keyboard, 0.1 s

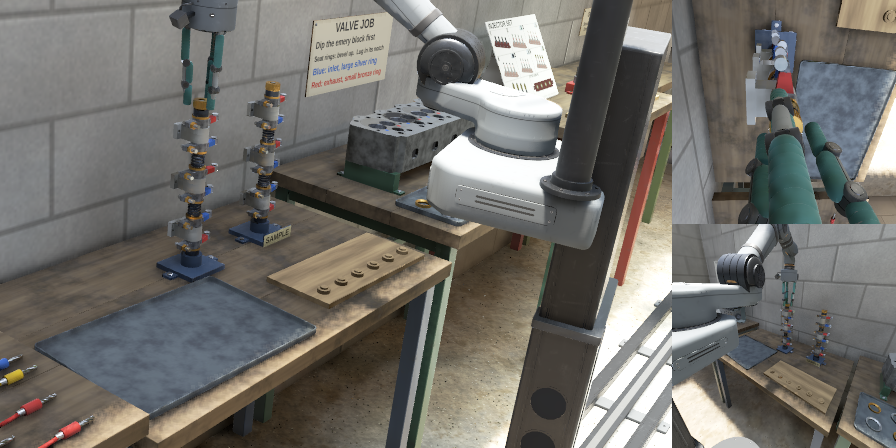R -204 451 1700, -2 100 0, 98 1 22, 40. Base. Camera 812, 4 37 93, 99 -12 0

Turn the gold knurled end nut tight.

> q11
